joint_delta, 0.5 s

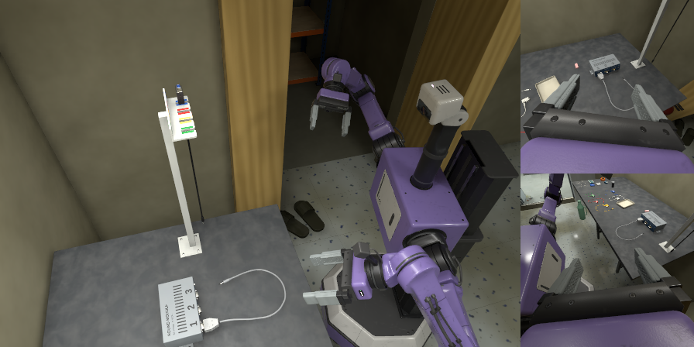R joints 144 75 87 118 131 77 -55, 336 -132 301, 18 87 -46, 98 -10 20, 94. L joints 141 90 95 115 67 95 -19, 446 383 301, 87 -17 -45, -26 -95 -15, 94. Torso joints 495. Camera 572 790 1057, -1 -69 -72, -100 2 0

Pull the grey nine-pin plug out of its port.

R498508495511500493499500 L510510484511501492504500 T517
